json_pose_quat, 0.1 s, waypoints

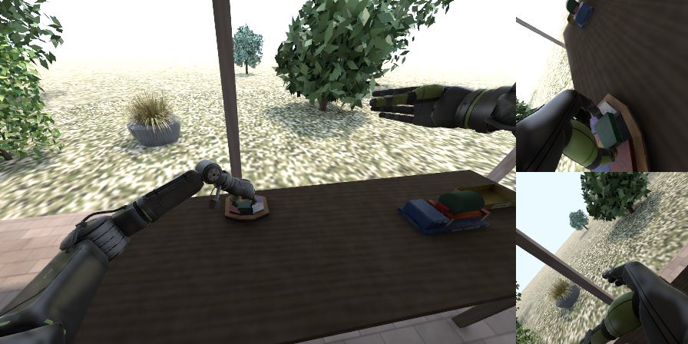R 534 -199 479, 40 90 -15, 91 -42 -8, 96, tips 15 -12 123, 21 106 124, 4 106 125, -13 107 122, -28 104 102. L 582 121 70, 27 7 -96, -23 97 1, 31, tips 15 -15 124, 15 -75 125, 6 -45 63, -10 -43 56, -22 -42 51. Base. Camera 109 10 566, 81 10 -58, 12 -99 0
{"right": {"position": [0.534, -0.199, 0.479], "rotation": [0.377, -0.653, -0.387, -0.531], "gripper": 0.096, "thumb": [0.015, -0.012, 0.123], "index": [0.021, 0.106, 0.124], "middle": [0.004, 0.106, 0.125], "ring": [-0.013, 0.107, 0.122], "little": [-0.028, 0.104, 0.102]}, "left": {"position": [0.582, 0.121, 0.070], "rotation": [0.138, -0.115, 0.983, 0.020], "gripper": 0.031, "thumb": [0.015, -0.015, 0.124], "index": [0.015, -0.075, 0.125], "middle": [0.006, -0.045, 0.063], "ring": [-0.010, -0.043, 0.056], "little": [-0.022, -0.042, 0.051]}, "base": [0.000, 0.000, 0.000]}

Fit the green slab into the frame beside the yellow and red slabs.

{"right": {"position": [0.534, -0.200, 0.480], "rotation": [0.376, -0.653, -0.387, -0.531]}, "left": {"position": [0.586, 0.122, 0.063], "rotation": [0.140, -0.126, 0.982, 0.022], "gripper": 0.016, "thumb": [0.016, -0.030, 0.122], "index": [0.017, -0.061, 0.123], "ring": [-0.010, -0.044, 0.055], "little": [-0.021, -0.041, 0.052]}, "base": [0.000, 0.001, 0.000]}
